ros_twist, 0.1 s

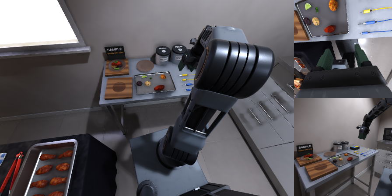R 421 -207 221, 18 17 -97, -11 -98 -19, 61. Base. Camera 8 146 645, 54 -16 -83, -28 -96 0

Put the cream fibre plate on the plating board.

twist: {linear: {x: 0.206, y: 0.089, z: -0.096}, angular: {x: 0.64, y: -0.49, z: -0.67}}
gripper: {position: 0.021}
cmd_vel: {linear: {x: 0.000, y: 0.000}, angular: {z: 0.00}}
